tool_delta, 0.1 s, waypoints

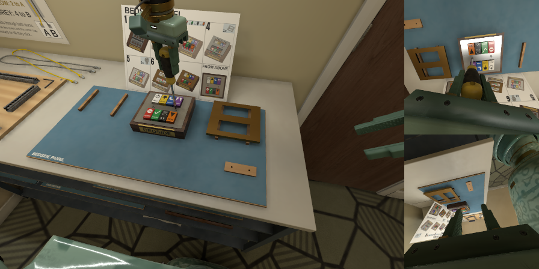R 296 252 184, -69 71 15, -20 1 -98, 44. L -89 260 433, 2 100 1, -86 1 51, 33. Base. Head 12 52. Camera 473, 0 79 62, 100 0 0

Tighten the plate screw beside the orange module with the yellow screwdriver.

R500500500500500499500 L500500499499500444487 B500500500 E499500
